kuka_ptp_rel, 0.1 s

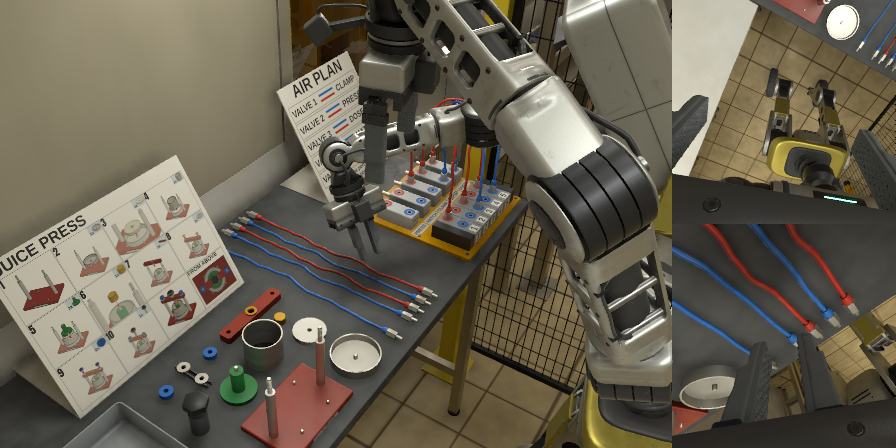R joints 85 26 -97 58 -69 95 -107, 489 -169 104, -41 16 -90, -63 -76 15, 22. L joints 162 23 -128 68 149 -115 36, 361 181 564, 0 0 -100, 0 -100 0, 110. Torso joints 468. Base. Camera 183 828 952, 28 -75 -60, -93 -36 0

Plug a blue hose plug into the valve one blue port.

R: PTP_REL {A1 -1.73, A2 -4.71, A3 0.87, A4 -5.12, A5 1.43, A6 2.75, A7 -6.12}
